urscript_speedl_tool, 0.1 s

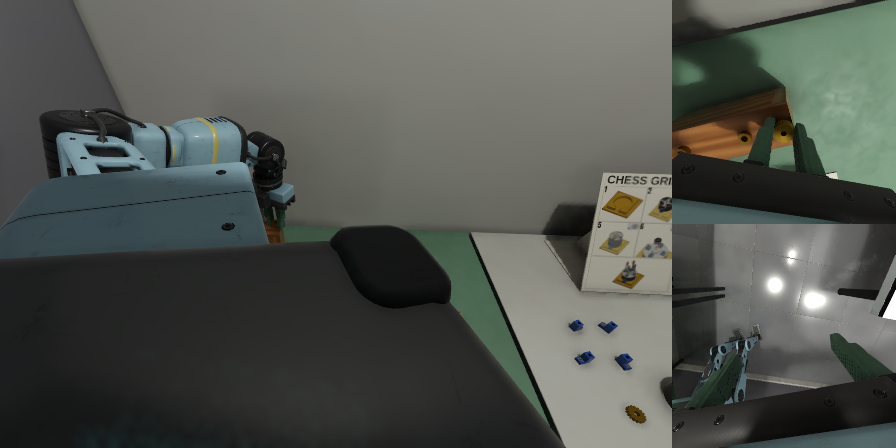R 458 190 -458, 0 100 0, 34 0 -94, 110. L -161 504 605, 0 100 0, 89 0 -45, 24. Base. Head 70 40. Camera 624, 0 64 76, 100 0 0

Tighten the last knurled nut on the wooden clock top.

speedl(in_tool([0.000, 0.000, 0.000, 0.00, 0.00, 0.00]), a=5) # right
rq_move(0) # right
speedl(in_tool([0.000, 0.000, 0.000, 0.00, 0.00, 0.00]), a=5) # left
rq_move(214) # left
set_base([0.000, 0.000, 0.00])
set_head([0.00, 0.00])
